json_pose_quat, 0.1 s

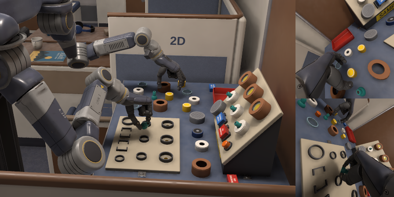R 400 73 57, 30 -14 -94, 72 69 12, 10, tips 15 29 124, 16 62 125, 7 45 63, -10 43 56, -22 42 51. L 484 380 59, 0 0 -100, -100 0 0, 65, tips 15 -7 125, 24 -86 125, 6 -87 125, -10 -40 66, -21 -39 60. Base. Camera 489 -989 699, -6 89 -46, 100 7 0
{"right": {"position": [0.400, 0.073, 0.057], "rotation": [0.167, 0.396, 0.903, -0.004], "gripper": 0.010, "thumb": [0.015, 0.029, 0.124], "index": [0.016, 0.062, 0.125], "middle": [0.007, 0.045, 0.063], "ring": [-0.010, 0.043, 0.056], "little": [-0.022, 0.042, 0.051]}, "left": {"position": [0.484, 0.380, 0.059], "rotation": [0.000, 0.707, -0.707, -0.002], "gripper": 0.065, "thumb": [0.015, -0.007, 0.125], "index": [0.024, -0.086, 0.125], "middle": [0.006, -0.087, 0.125], "ring": [-0.010, -0.040, 0.066], "little": [-0.021, -0.039, 0.060]}, "base": [0.000, 0.000, 0.000]}

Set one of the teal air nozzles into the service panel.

{"right": {"position": [0.396, 0.059, 0.056], "rotation": [0.241, 0.369, 0.897, -0.033], "gripper": 0.000, "thumb": [0.016, 0.046, 0.119], "index": [0.018, 0.047, 0.120], "ring": [-0.010, 0.042, 0.056]}, "left": {"index": [0.024, -0.087, 0.125], "ring": [-0.010, -0.041, 0.066]}}
